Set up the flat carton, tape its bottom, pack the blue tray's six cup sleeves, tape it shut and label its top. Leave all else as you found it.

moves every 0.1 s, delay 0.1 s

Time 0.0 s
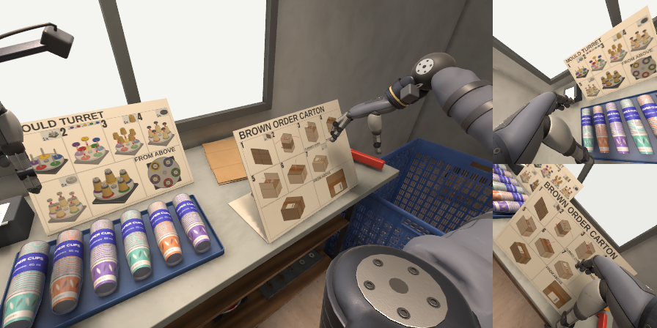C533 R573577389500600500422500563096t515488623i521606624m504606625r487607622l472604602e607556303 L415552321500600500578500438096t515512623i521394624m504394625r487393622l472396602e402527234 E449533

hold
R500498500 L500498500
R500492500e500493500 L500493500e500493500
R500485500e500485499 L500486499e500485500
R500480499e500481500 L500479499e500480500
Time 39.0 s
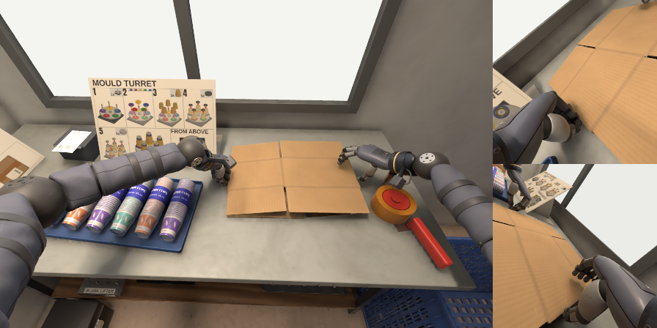C546 R584643378473593527443462573062t511506624i521583625m504584625r488583622l472585609e612599271 L480653373509599487464491407000t512456623i520452624m504452623r488451621l472447609e407587305 E504546

R495486501500500517500t520523497 Lt507469485i501512494
R495485501500500518500t519521497e496504502
R495485502500500520500e495504503 Le502500501
R494484502500500521500t517515498 L506507496501502497500
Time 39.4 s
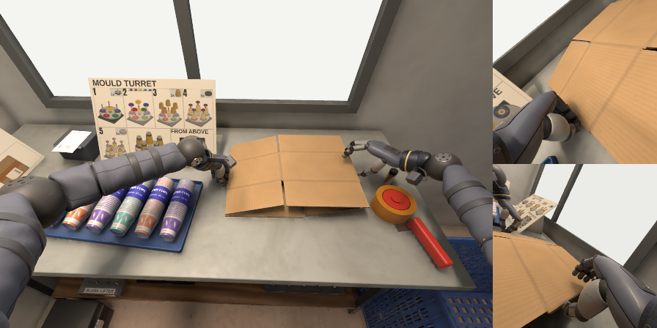C546 R585636378453584527453450572052t517516624i521583625m504584625r488583622l472585609e611600272 L480653373509599487464491407000t512457624i517451624m504452623r488451621l472447609e407586306 E504546

R491483502500500521500t515511498 L505507495506502495500
R488482501499500518500t512506499 L505508497511502494500
R485481502499501512500t508501500 L505509501514502493500
R486479503499502506500t505496501 L504509504516502493500
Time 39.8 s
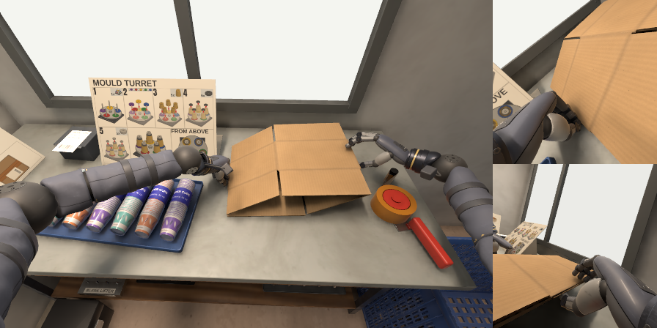C546 R583627378433569527467439573044t528525623i521583625m504584625r488584622l472585609e609602274 L481653373514599499462505408000t512457624i518451624m504452624r488450622l472447609e404587303 E504546

R484480502t503494501 L503510506517502493500
R480481502498500499500t501493501 L502510504517502494500t507470485i502513494
R476482502497500497500t498493500 L502510500517501494500
R474483502497501493500t497493500 L503510498518500494500t506472486i502513494
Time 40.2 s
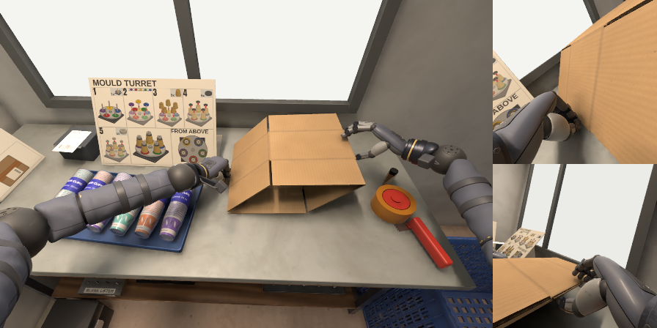C546 R576617379432568528470440574051t528517625i521583625m504584625r488584622l472585609e611601271 L482653375524594524461532414000t512456624i518450624m504450625r488449622l472447609e399596296 E504546

R473485503497501489500t495494500 L504509497518499495500
R473485503497501487500t495496500e511476506 L506508497515499496500t506473486
R472486502497501485500t494498500r499500500 L509505498511499497500
R472489501497501483500t494500500 L512503498506499498500
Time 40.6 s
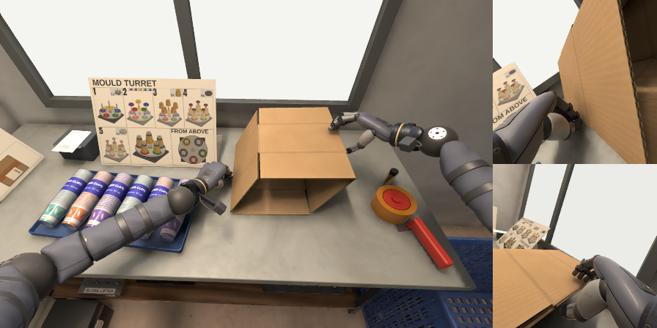C546 R565611379446580526461449577060t519509625i521583625m504584625r488584622l472585609e616595272 L483654375529584546465554424000t513452623i522450624m504449626r488449622l472447609e401612282 E504546

R472492501497501482500t496501500 L514501499503500499500t505478489i498512495m500508496
R474494502497501482500i500499500r500497500l500498500 L513499500t503486493i499507497m500505497
R474498502497501482500t502507500i500497500m500498500r501494500l500495500 L513499499t502495497i500502499m500502499
R472503501497501483500t503511500i500495500m500497500 L509499499t501502500i500498501m500500501
